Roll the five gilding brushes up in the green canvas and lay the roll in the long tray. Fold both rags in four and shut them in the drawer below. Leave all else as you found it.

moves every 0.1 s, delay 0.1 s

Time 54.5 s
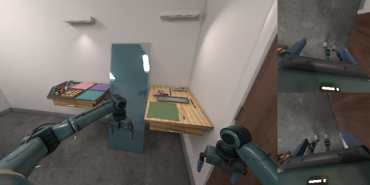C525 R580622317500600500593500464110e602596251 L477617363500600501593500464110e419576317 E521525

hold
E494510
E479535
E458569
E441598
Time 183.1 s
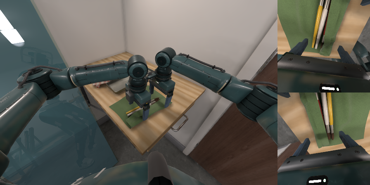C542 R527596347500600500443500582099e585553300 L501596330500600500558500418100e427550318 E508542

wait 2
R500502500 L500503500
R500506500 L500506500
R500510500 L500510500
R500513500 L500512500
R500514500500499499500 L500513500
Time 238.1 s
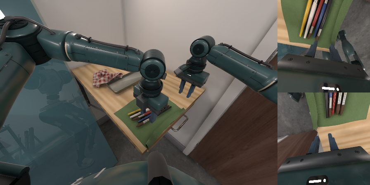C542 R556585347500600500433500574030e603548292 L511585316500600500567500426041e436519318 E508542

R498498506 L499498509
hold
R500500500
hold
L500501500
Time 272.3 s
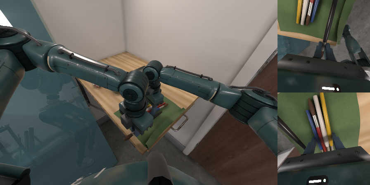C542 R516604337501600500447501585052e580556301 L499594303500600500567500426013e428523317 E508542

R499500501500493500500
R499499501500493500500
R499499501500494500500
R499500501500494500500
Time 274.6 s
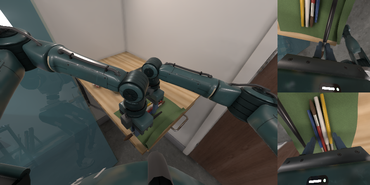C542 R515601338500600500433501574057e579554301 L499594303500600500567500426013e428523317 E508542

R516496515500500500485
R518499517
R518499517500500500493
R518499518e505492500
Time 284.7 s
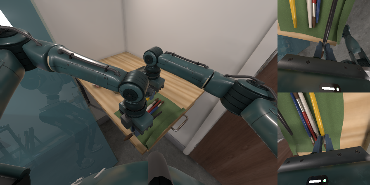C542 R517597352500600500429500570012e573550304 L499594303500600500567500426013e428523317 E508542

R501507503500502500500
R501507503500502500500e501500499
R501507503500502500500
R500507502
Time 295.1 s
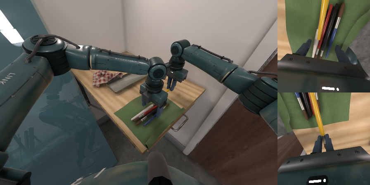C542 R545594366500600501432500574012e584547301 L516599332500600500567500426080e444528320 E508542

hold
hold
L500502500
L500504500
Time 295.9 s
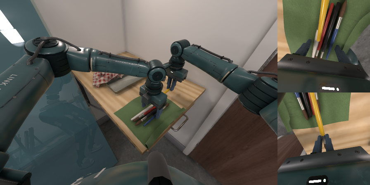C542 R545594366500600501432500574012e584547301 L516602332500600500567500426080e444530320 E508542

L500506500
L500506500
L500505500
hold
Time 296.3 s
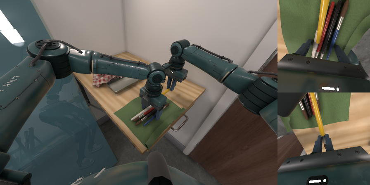C542 R545594366500600501432500574012e584547301 L516604332500600500567500426080e444531321 E508542

hold
hold
L500500500500500500497
hold
L500500500500500500497
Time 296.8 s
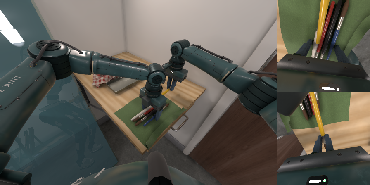C542 R545594366500600501432500574012e584547301 L516605332500600500567500426077e444531321 E508542

hold
L500500500500500500497
hold
L500500500500500500497
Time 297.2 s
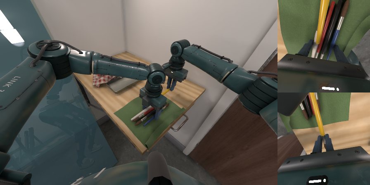C542 R545594366500600501432500574012e584547301 L516605332500600500567500426071e444531321 E508542

hold
L500500500500500500497
hold
L500500500500500500497
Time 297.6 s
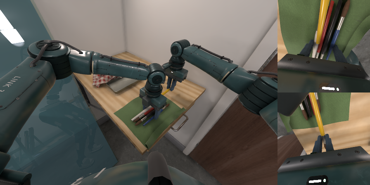C542 R545594366500600501432500574012e584547301 L516605332500600500567500426065e444531321 E508542

hold
L500500500500500500497
hold
L500500500500500500497
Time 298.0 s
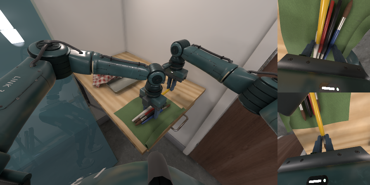C542 R545594366500600501432500574012e584547301 L516605332500600500567500426059e444531321 E508542

hold
L500500500500500500497
hold
L500500500500500500497
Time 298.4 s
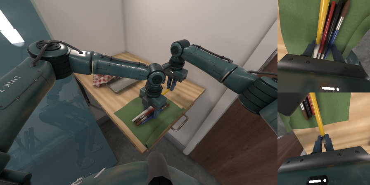C542 R545594366500600501432500574012e584547301 L516605332500600500567500426053e444531321 E508542

hold
hold
hold
hold
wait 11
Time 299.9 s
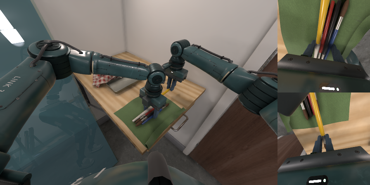C542 R545594366500600501432500574012e584547301 L516605332500600500567500426053e444531321 E508542

hold
hold
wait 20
L500500500500500500504
L500501500
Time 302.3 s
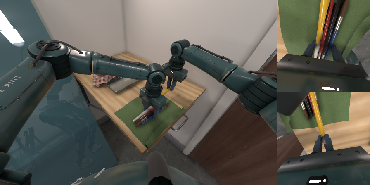C542 R545594366500600501432500574012e584547301 L516605332500600500567500426054e444531321 E508542

L500502500
L500502500
L500502500
hold
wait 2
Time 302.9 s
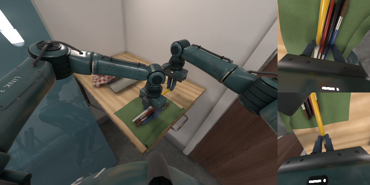C542 R545594366500600501432500574012e584547301 L516605333500600500567500426057e445532321 E508542

hold
L501502498
L502502497
L504502495
L505502494
L506502492
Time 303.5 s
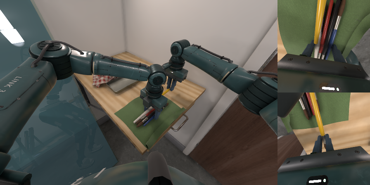C542 R545594366500600501432500574012e584547301 L517605331500600500567500426057e446532321 E508542

L507502492
L507502492
L507502492
L507502491
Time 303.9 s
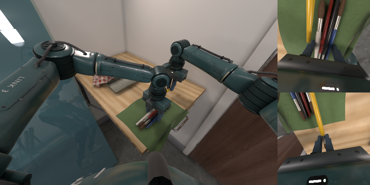C542 R545594366500600501432500574012e584547301 L520605328500600500567500426057e448532321 E508542

L507502491
L506502492
L506502493
L505502493
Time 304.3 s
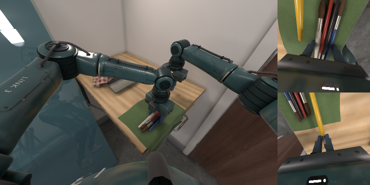C542 R545594366500600501432500574012e584547301 L523605325500600500567500426057e450532321 E508542

L504502495
L502502497
hold
hold
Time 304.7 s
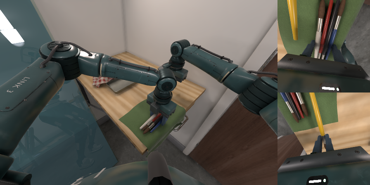C542 R545594366500600501432500574012e584547301 L524605324500600500567500426057e451532320 E508542

hold
hold
hold
hold
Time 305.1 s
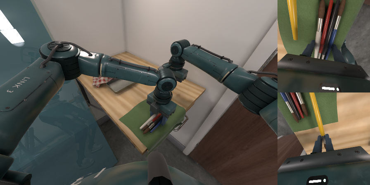C542 R545594366500600501432500574012e584547301 L524605324500600500567500426057e451532320 E508542

hold
L498501501
L497502502
L495502504
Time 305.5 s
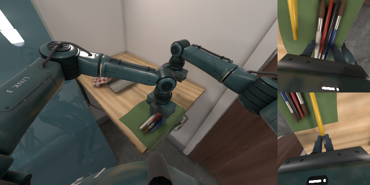C542 R545594366500600501432500574012e584547301 L523605325500600500567500426057e451532321 E508542

L494502506
L492502508
L492502509
L492502509
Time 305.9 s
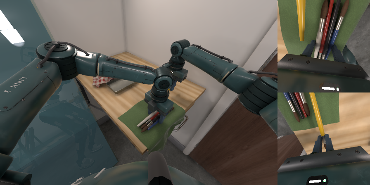C542 R545594366500600501432500574012e584547301 L521605327500600500567500426057e448532321 E508542

L492502509
L491502509
L492502508
L492502508
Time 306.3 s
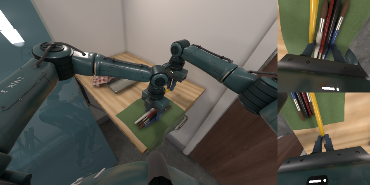C542 R545594366500600501432500574012e584547301 L518605331500600500567500426057e446533321 E508542

L492502509
L491502509
L491502509
L491502509
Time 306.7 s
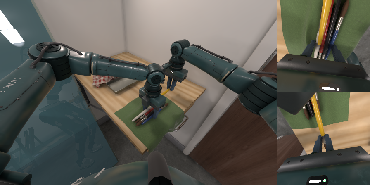C542 R545594366500600501432500574012e584547301 L515605334500600500567500426057e443533321 E508542

L492502509
L492502509
L492502509
L491502509
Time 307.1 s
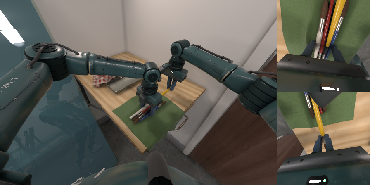C542 R545594366500600501432500574012e584547301 L512605337500600500567500426057e441533321 E508542

L491502509
L491501509
L492502508
L492502508
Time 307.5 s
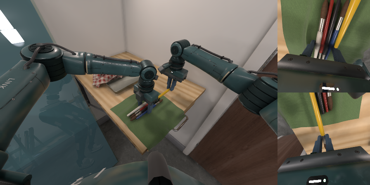C542 R545594366500600501432500574012e584547301 L509605341500600500567500426057e438533320 E508542

L492502509
L491502509
L493502508
L494501506
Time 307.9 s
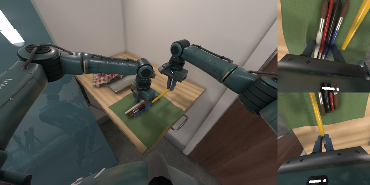C542 R545594366500600501432500574012e584547301 L506605344500600500567500426057e437534320 E508542

L496501504
hold
hold
L499499500
L499495500500500500506
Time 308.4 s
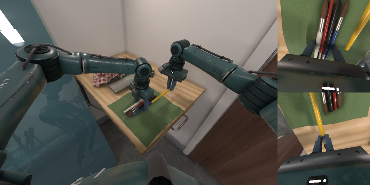C542 R545594366500600501432500574012e584547301 L505605345500600500567500426057e436534320 E508542

L500490500
L501486500500500500506
L501485500
L500486500
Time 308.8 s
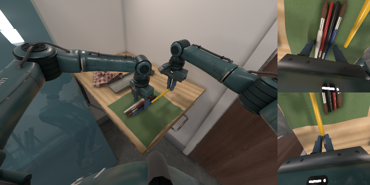C542 R545594366500600501432500574012e584547301 L505601345500600500567500426064e436532320 E508542

L500489500
L500492500
L500496500
hold
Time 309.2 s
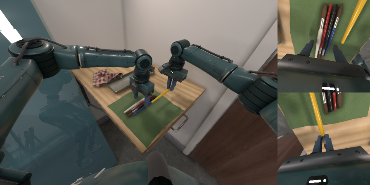C542 R545594366500600501432500574012e584547301 L505596345500600500567500426064e435530320 E508542

hold
R494500499 L495499498
R487501497 L489497496500500500497
R478501496 L481494494e482493496
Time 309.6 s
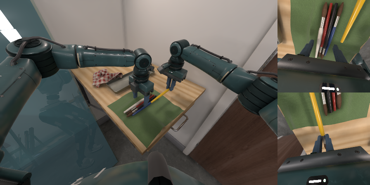C542 R544594365500600501432500574012e583547301 L503596344500600500567500426064e434530319 E508542

R472501495 L476492492e476492494
R470501493 L474492491500500500497e472493492
R471503490 L473492491e472495491
R473504487 L472493493500500500497e473496490
